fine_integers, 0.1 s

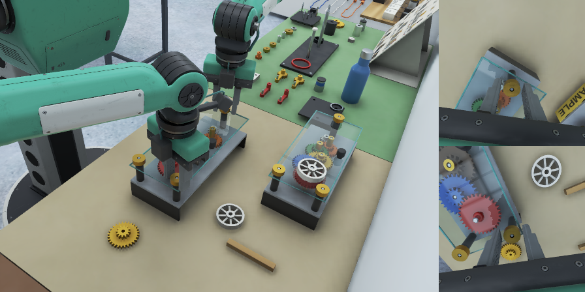R 560 -184 107, -1 1 -100, 97 -23 -1, 33. L 513 70 108, 1 -1 -100, 93 38 0, 33. Base. Camera 843 -570 605, -35 67 -65, 85 52 9
56049,-18438,10747,-24545,-19436,35,3296,51344,7001,10770,17487,25975,-88,3291,0,0,0

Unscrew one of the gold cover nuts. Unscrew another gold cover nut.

56041,-18386,10720,-24550,-19418,50,3296,51349,7000,10716,17418,26025,-99,3291,-1,-2,-2
